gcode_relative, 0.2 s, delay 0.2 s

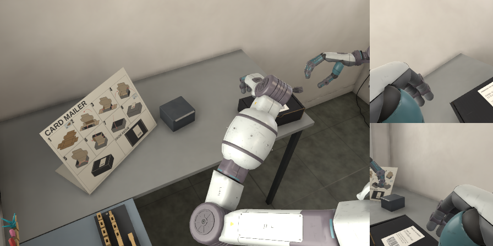R 710 -256 177, 0 63 -77, 83 43 35, 43, tips 21 26 153, 30 89 155, 6 89 155. L 707 82 215, 19 -11 -98, -96 17 -21, 80, tips 21 -8 153, 30 -108 155, 5 -108 155. Base. Camera 41 733 1081, 59 -31 -75, -47 -88 0

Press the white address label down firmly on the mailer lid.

T1 G91 G1 X-4.2 Y-10.1 Z5.7 A0.0 B0.0 C0.0 S62.1
T2 G91 G1 X0.0 Y0.0 Z0.0 A0.0 B0.0 C0.0 S80.6
